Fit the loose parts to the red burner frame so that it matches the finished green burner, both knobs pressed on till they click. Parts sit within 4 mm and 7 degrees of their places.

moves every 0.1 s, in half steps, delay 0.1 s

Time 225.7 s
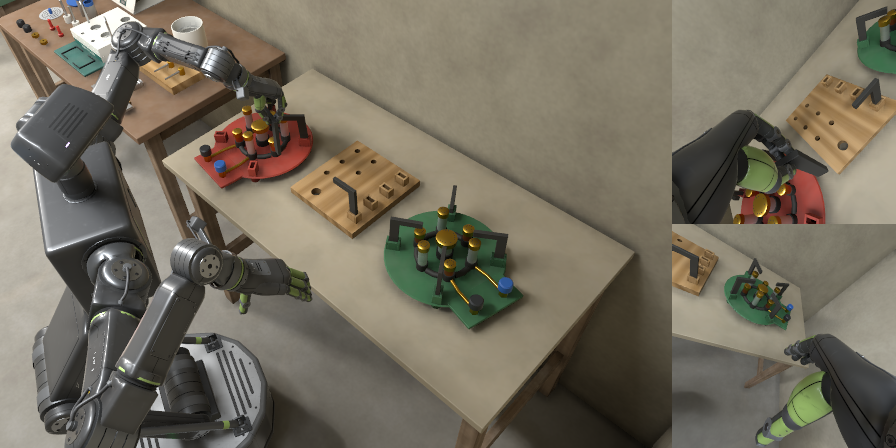C550 R457732406500600500592500540096t515488623i521606624m504606625r487607622l472604602e399715336 L444746555500600500409500459005t514463624i523444626m506443625r489457556l478459551e360705586

L428536561500546500500e386550519
L434544556500544500500
L445552546500540500500
L456558538501536502500
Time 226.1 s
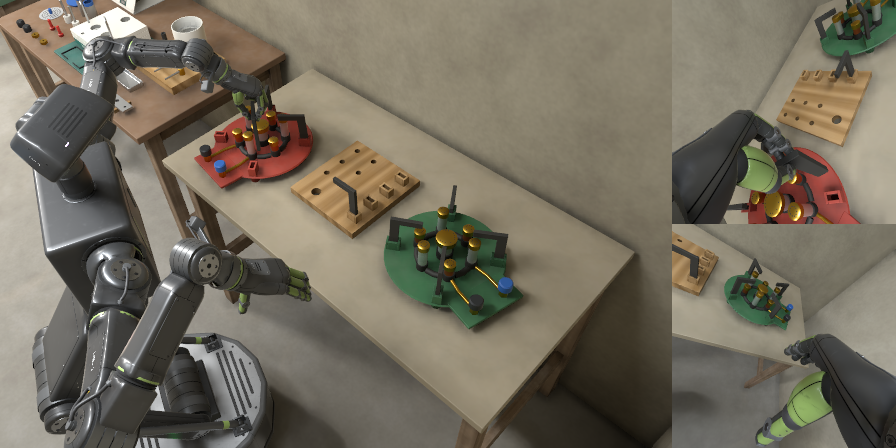C550 R457732406500600500592500540096t515488623i521606624m504606625r487607622l472604602e399715336 L429754568500600499400500491005t514463624i523444626m506443625r489457556l478459551e336716592

L470558526501528502500
L480556517500520500500
L489544508500510500500
L495530503502504499500
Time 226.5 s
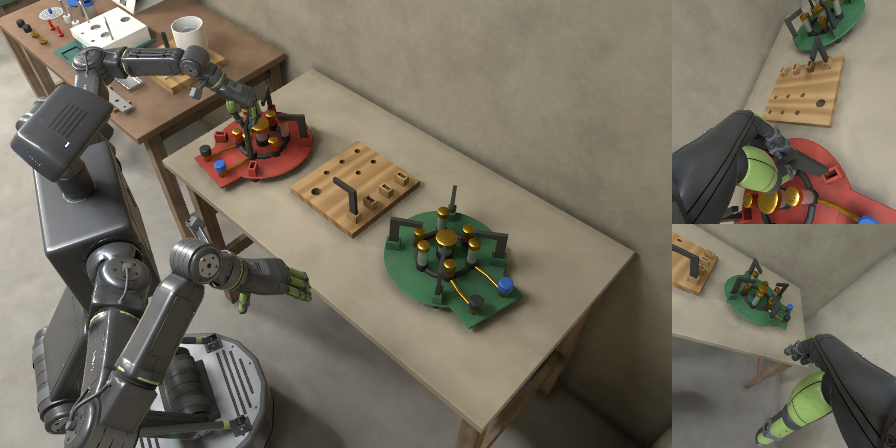C550 R457732406500600500592500540096t515488623i521606624m504606625r487607622l472604602e399715336 L423766573500600500401500510005t514463624i523444626m506443625r489457556l478459551e326724591

L500518500502502499500
L500510500500502500500
L500504500
L500502500
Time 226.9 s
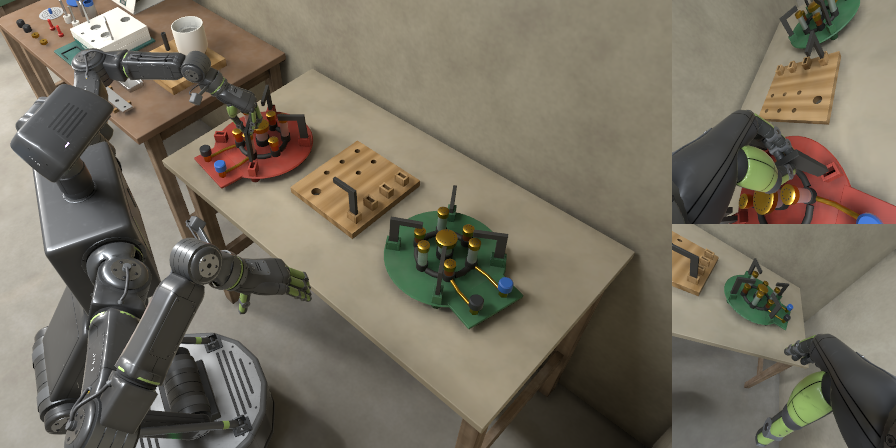C550 R457732406500600500592500540096t515488623i521606624m504606625r487607622l472604602e399715336 L423769574500600500401500512005t514463624i523444626m506443625r489457556l478459551e325725591

hold
hold
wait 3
L500500497
hold
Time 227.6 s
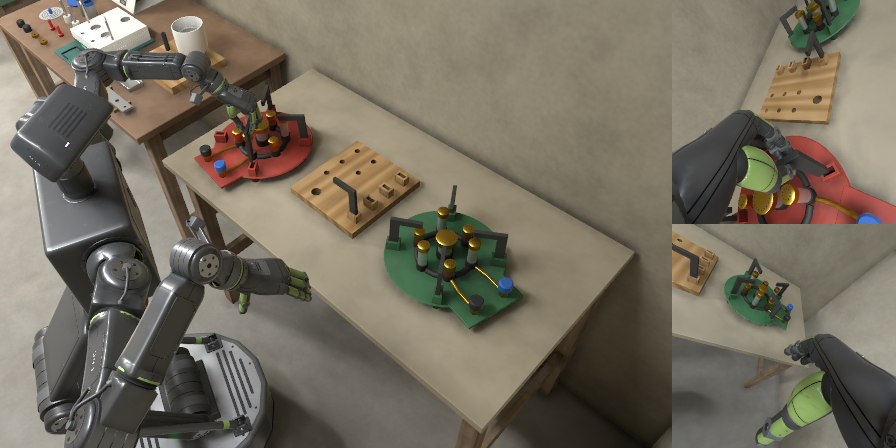C550 R457732406500600500592500540096t515488623i521606624m504606625r487607622l472604602e399715336 L423769574500600500401500512005t514463624i523444626m506443625r489457556l478459551e325725591

hold
hold
L500502500
L500506497500502500500
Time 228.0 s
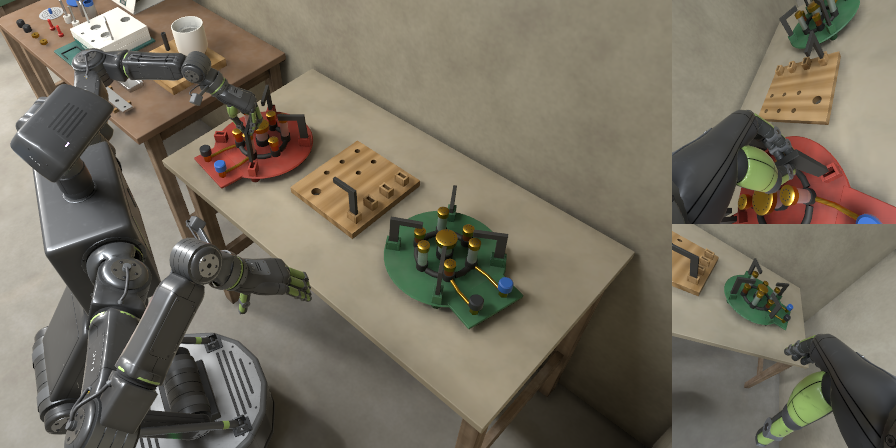C550 R457732406500600500592500540096t515488623i521606624m504606625r487607622l472604602e399715336 L423769573500600500401500512005t514463624i523444626m506443625r489457556l478459551e325725591

L499510496
L499512496500502500500
L499512496500502500500
L499510496500502500500
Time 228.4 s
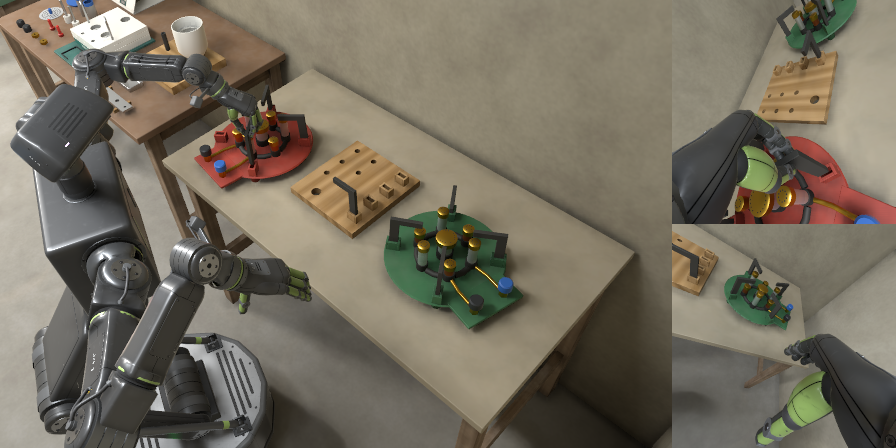C550 R457732406500600500592500540096t515488623i521606624m504606625r487607622l472604602e399715336 L423771573500600500401500513005t514463624i523444626m506443625r489457556l478459551e325725591

L500508497500502500500
L499510498
L500512500
L500512500
